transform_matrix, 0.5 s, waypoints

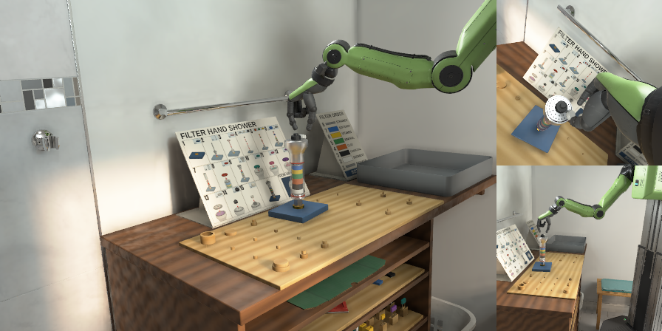R 640 -291 265, 2 0 -100, 93 -37 2, 17, tips 15 24 124, 15 69 125, 7 44 74, -10 41 66. Base. Camera 414 963 427, 29 -93 -21, -96 -29 -6
matrix: 0.370 0.929 0.016 0.640 0.929 -0.370 -0.004 -0.291 0.002 0.016 -1.000 0.265; gripper: 0.017; thumb: 0.015 0.024 0.124; index: 0.015 0.069 0.125; middle: 0.007 0.044 0.074; ring: -0.010 0.041 0.066
base: 0.000 0.000 0.000

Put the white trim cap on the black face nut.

matrix: 0.354 0.935 0.029 0.638 0.935 -0.354 -0.007 -0.288 0.004 0.030 -1.000 0.259; gripper: 0.018; index: 0.014 0.070 0.126; ring: -0.010 0.041 0.065
